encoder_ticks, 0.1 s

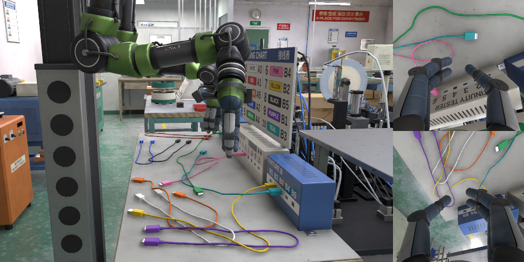R joints 21 -19 119 -38 -93 -101, 307 -378 186, 2 3 -100, 26 97 3, 28, tips 0 -23 145, 12 22 147, -12 22 147. L joints -26 -15 103 -38 -86 -95, 363 153 114, -5 0 -100, 54 84 -3, 24, tips 0 21 145, 12 -20 147, -12 -20 147. Torso joints 816. Base. Camera 145 -1083 383, 12 97 -22, 99 -12 0
2291,1832,3398,1615,990,903,28,0,-23,145,12,22,147,-12,22,147,1748,1882,3222,1611,1064,962,24,0,21,145,12,-20,147,-12,-20,147,816,0,0,2048

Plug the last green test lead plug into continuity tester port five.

2324,1836,3406,1635,1099,744,28,0,-23,145,12,22,147,-12,22,147,1570,1894,3217,1626,1057,987,24,0,21,145,12,-20,147,-12,-20,147,816,0,0,2048
